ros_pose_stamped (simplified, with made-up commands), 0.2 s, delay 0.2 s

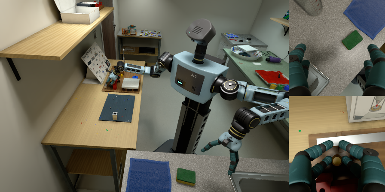R 287 -685 46, 34 -41 -85, -77 -64 0, 9, tips 19 -14 130, 19 11 129, -19 17 131, -19 -17 131. L 402 390 239, 42 -4 -91, -9 -100 0, 112, tips 19 66 131, 19 -66 131, -19 -66 131, -19 66 131. Base. Camera 933 460 886, -55 -57 -60, -74 67 4
right_pose: {position: {x: 0.2873, y: -0.6851, z: 0.0459}, orientation: {x: 0.870, y: -0.407, z: 0.251, w: 0.117}}
right_gripper: {position: 0.0087}
right_thumb: {thumb_x: 0.0186, thumb_y: -0.0140, thumb_z: 0.1296}
right_index: {index_x: 0.0186, index_y: 0.0109, index_z: 0.1290}
right_middle: {middle_x: -0.0186, middle_y: 0.0174, middle_z: 0.1309}
right_ring: {ring_x: -0.0186, ring_y: -0.0174, ring_z: 0.1309}
left_pose: {position: {x: 0.4019, y: 0.3896, z: 0.2390}, orientation: {x: 0.975, y: -0.044, z: 0.216, w: 0.009}}
left_gripper: {position: 0.1117}
left_thumb: {thumb_x: 0.0186, thumb_y: 0.0661, thumb_z: 0.1310}
left_index: {index_x: 0.0186, index_y: -0.0661, index_z: 0.1310}
left_middle: {middle_x: -0.0186, middle_y: -0.0661, middle_z: 0.1310}
left_ring: {ring_x: -0.0186, ring_y: 0.0661, ring_z: 0.1310}
base: {forward: 0.0000, left: 0.0000, turn_left: 0.000}

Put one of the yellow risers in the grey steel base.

right_pose: {position: {x: 0.2873, y: -0.6846, z: 0.0615}, orientation: {x: 0.870, y: -0.408, z: 0.250, w: 0.117}}
right_gripper: {position: 0.0074}
right_thumb: {thumb_x: 0.0186, thumb_y: -0.0136, thumb_z: 0.1294}
right_index: {index_x: 0.0186, index_y: 0.0100, index_z: 0.1287}
right_middle: {middle_x: -0.0186, middle_y: 0.0101, middle_z: 0.1283}
right_ring: {ring_x: -0.0186, ring_y: -0.0101, ring_z: 0.1283}
left_pose: {position: {x: 0.4020, y: 0.3894, z: 0.2390}, orientation: {x: 0.975, y: -0.044, z: 0.217, w: 0.009}}
